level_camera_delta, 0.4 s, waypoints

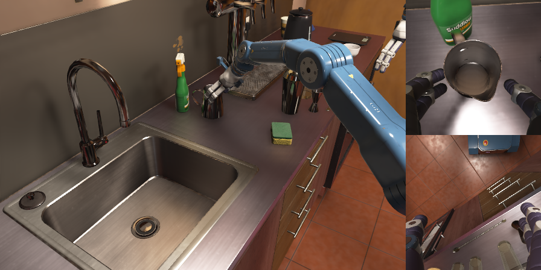R 651 434 1065, 0 100 0, -92 0 -38, 126, tips 0 -75 146, 12 74 147, -12 74 147. L 49 565 1108, -43 82 39, 67 1 74, 81, tips 0 53 146, 12 -46 147, -12 -46 147. Camera 1566, -1 56 83, 100 1 0

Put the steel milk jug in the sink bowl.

R500500500 L482508517502501502489t500498500i500506500m500507500
